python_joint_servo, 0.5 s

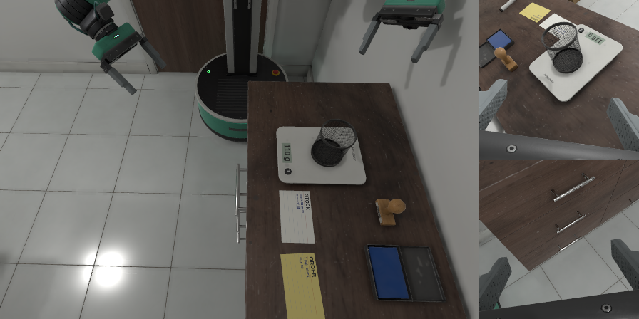R joints 16 25 -7 97 62 -76 126, 625 -240 933, 40 62 -67, 88 -46 10, 110. L joints 12 16 16 110 48 -79 118, 629 347 1022, 72 -41 -56, -67 -63 -40, 110. Torso joints 754. Camera 1126 20 1427, -46 -2 -89, -3 100 0
right.servo_j([0.275, 0.442, -0.116, 1.694, 1.087, -1.319, 2.196])
right.gripper.move(0.110)
left.servo_j([0.209, 0.281, 0.281, 1.913, 0.832, -1.374, 2.062])
left.gripper.move(0.110)
torso.move(0.754)

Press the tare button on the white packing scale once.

right.servo_j([0.279, 0.445, -0.115, 1.701, 1.088, -1.326, 2.204])
left.servo_j([0.216, 0.285, 0.279, 1.919, 0.832, -1.382, 2.074])
torso.move(0.702)
